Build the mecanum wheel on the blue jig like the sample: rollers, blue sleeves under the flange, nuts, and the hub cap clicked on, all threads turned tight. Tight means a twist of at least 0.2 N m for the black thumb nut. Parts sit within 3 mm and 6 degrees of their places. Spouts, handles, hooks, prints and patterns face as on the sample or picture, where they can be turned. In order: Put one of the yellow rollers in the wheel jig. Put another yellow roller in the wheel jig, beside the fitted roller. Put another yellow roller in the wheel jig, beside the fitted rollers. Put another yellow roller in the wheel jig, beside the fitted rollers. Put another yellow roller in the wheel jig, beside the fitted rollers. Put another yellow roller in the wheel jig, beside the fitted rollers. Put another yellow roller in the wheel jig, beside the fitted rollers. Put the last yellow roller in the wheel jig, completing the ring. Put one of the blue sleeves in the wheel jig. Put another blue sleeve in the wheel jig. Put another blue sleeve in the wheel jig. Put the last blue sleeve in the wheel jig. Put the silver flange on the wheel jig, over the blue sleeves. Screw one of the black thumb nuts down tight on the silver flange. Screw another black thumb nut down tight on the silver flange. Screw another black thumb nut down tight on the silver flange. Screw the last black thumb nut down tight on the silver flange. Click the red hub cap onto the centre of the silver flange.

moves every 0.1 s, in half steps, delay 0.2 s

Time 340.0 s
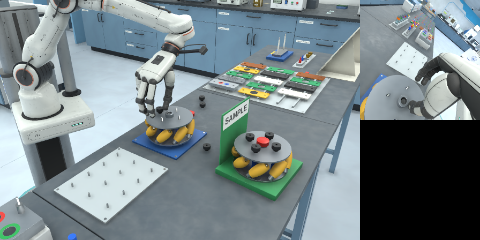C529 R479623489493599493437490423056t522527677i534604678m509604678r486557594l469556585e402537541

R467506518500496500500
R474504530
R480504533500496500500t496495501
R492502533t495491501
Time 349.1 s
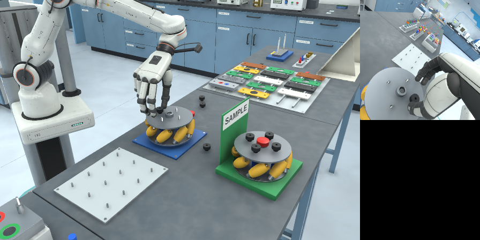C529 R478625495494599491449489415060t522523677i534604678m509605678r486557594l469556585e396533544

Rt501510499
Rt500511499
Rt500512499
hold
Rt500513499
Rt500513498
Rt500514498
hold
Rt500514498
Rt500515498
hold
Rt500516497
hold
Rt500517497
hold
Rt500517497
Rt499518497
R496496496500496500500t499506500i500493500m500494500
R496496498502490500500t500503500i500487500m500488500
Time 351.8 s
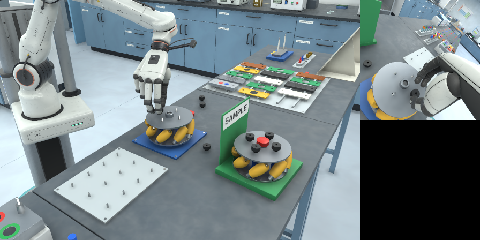C529 R480625499498600497472497404035t523539675i533594677m509596676r486557589l470556580e388529545

R498506502502492500500t499498501i500501501m500501501
R496508500t499498501i500501501m500500501r499502499
R498506500t499501500i500499500m500498500l500500501
R498502500t500504500i500497500m500497500
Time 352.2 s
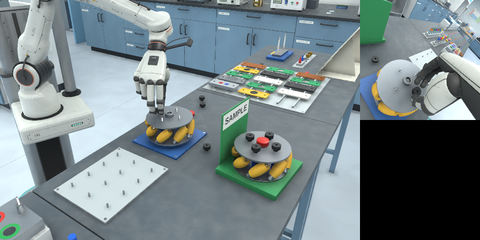C529 R481626500499600499481499402030t522542675i533592677m509594677r486558584l470558576e385527545

Rt500505500i500497500m500497500
Rt500506499i500497500m500497500r500501499l501500499
Rt500508498i500496499m500496499r500501498
Rt499497501i500503501m500502501r500498509l501498508
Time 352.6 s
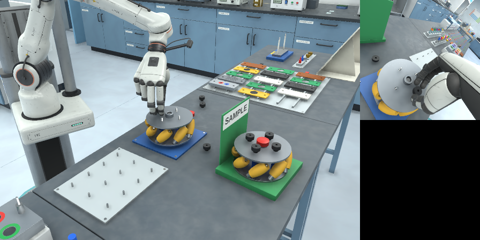C529 R481627500499600499481499402025t522543676i533589677m509590677r486559585l469558577e385527545

Rr500498510
Rt499496501
hold
Rt501500500
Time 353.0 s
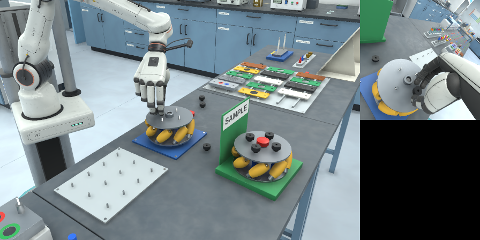C529 R481627500499600499481499402028t521541677i533591678m509591678r486557593l470556584e385527545

Rt500503500i500497500m500498500
R498496500t500506500i500494500m500495500
hold
Rt500499500i500494500m500495500
R498500498t500499499i500494499m500495500
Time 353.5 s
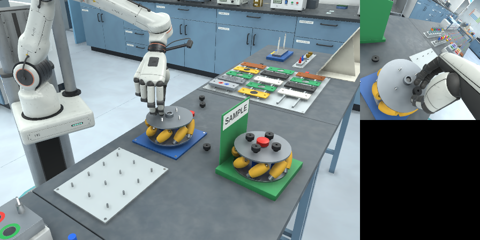C529 R481627500499600499481499402025t521542677i533588678m509589678r486557594l470556585e385527545

Ri500494499m500495500
Ri500500499m500495500
Rt501506499i500498499m500499499
Rt502518496i499492498m500494497r500500497l500500497
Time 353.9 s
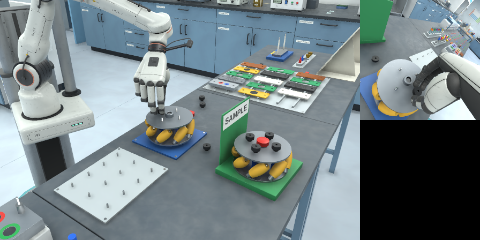C529 R481627500499600499481499402020t521541677i534582678m509583678r486557594l470556585e385527545

R496498502500516498500t502524493i498489496m499491495r500500496l501500496
R496498500500536498500t502522494r500500496
R498498500502546500500t502523493i497488496m499489495r500500496l501501496
R496498500502546502500t504523493r500500496
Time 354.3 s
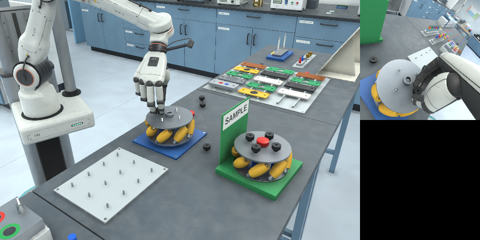C529 R481627500500600499473499404016t521544676i534582678m509583677r486557590l470556581e386528545

R496498500500546502500t506521494i498489497r500501496l500501497
R496498500500546500500t507523493i498489496r500501496l500501497
R494498500500546500500t507522493r500501496l500501497
R494498500502546500500t508525493i497489496m499487494r499501496l500501497
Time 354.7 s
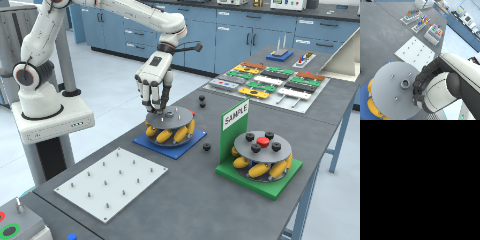C529 R481627500500600499441499419016t518544676i534580678m509583678r486558585l470557577e396533543

R496498500502546500500t509528491i497488495m499486493l500501497
R496498502502546500500t510531490i497486495m499484493r499502498l500501498
R496498502500546500500
R496498502500546500500t512530490r500502499
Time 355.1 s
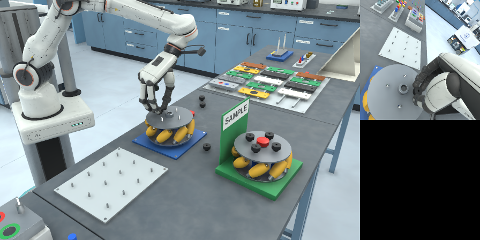C529 R480627500500600499417500444015t516545676i534580678m508583677r486559581l469559573e404539540

R496498502502542500500t513530490r500502499
R496498500502536500500
R496498500502526500500
R496498502502518500500t515530489i496486494
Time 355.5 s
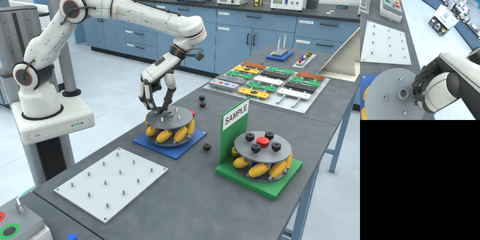C529 R480627500500600499404500473014t515545676i535579678m508583678r486561580l469559573e410545537

hold
R496498502500506500500
Rt517530489m500484492
hold
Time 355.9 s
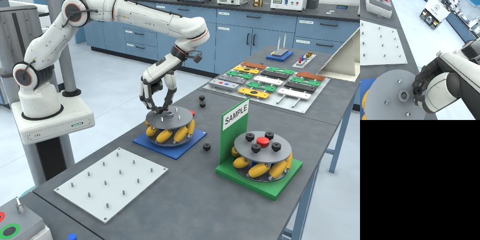C529 R480627500500600500402500483014t515546676i535579678m508583678r486561580l469559572e412547535

Rt514524493i496488495m500487494
R496496500t505510498i498495498m499495498
Rt499500500i500501500m499500500
R496496502t500499500m499501500
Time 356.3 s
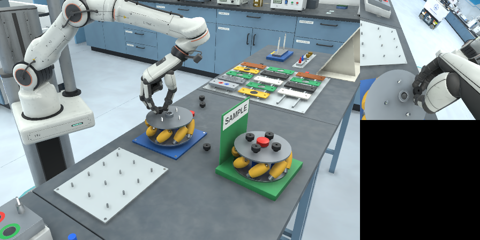C529 R480627500500600499401499483015t516545676i535580678m509583678r486561580l469559572e413548535

Rt501499500i500502500m500502500
Rt501498500i500502500m500502500
Rt502496500i500506500m500505500r500499501l500499501
Rt504494500i500511500m501507500r500496504l501497504
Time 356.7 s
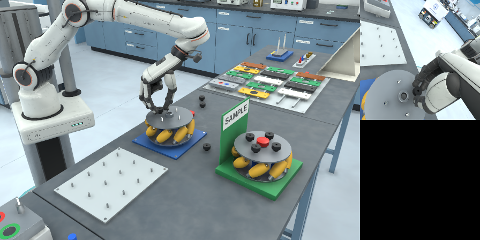C529 R480627500500600500401500484020t514543676i535582678m508585678r486561580l469559572e413548534

Rt505497500i499510500r500496506l501497508
Rt504501500i499505500r500498508l500500505
Ri499500500l501500503
R496498500500496500500r500499504l501500502
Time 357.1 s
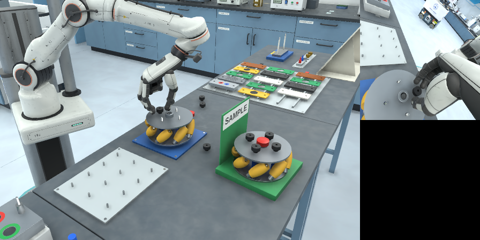C529 R480627500500600500401500484034t519538676i535593678m509592678r486557585l469556579e413548534

R496498498500468500500r500500503l501500502
R498498498500438500500r500500503l500500502
R498496502500422500500t501500501r500500503l500500502
R498496502500418498500r500500502l500500502
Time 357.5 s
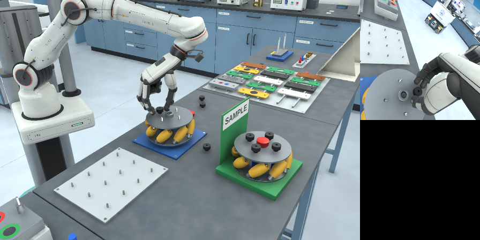C529 R480627500500600500405499469031t520540676i534593678m509593678r486557591l469556581e411546536

R498496500500420498500l501500502
R498496500498420498500l501499501
R498496502498420498500l501499501
R498496502498422500500
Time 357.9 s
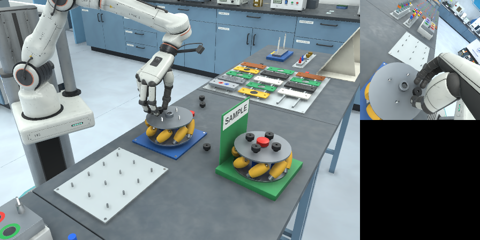C529 R480627500500600501440500420031t521540677i534593678m509593678r486557593l470556584e399535542

R498496502500448500500
hold
hold
R498498500498500498500
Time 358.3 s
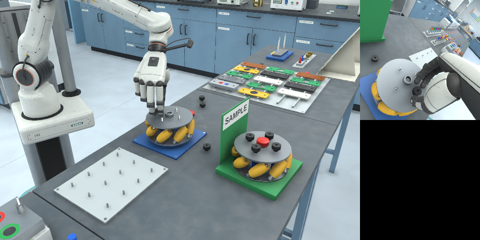C529 R480627500499600500481500402031t521540677i534593678m509593678r486557594l470555585e386528545

hold
hold
Rt500504500i500498500m500497500
Rt500506500i500496500m500495500
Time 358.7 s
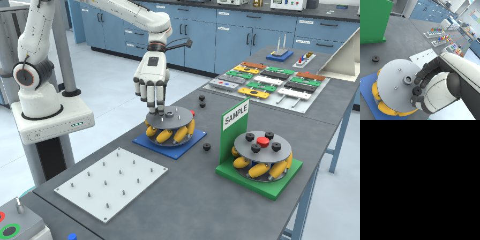C529 R480627500500600499482499402031t521540677i534593678m509593678r486557594l470555585e385527545

R498500498t500506500i500495500m500494500
Rt500501499i500495500m500494499
R496500498t500500499i500495500m500494500
Ri500495500m500495500
